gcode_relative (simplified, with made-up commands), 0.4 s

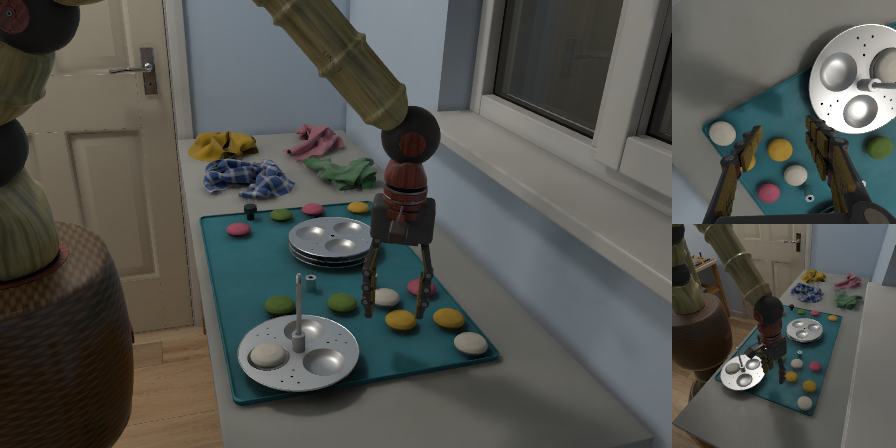R 567 -318 98, -1 1 -100, -80 61 1, 66. Base. Camera 94 -964 617, 44 79 -43, 88 -48 3

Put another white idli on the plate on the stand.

G91 G1 X73.8 Y-34.9 Z0.7 A-0.2 B0.2 C15.8 S65.9
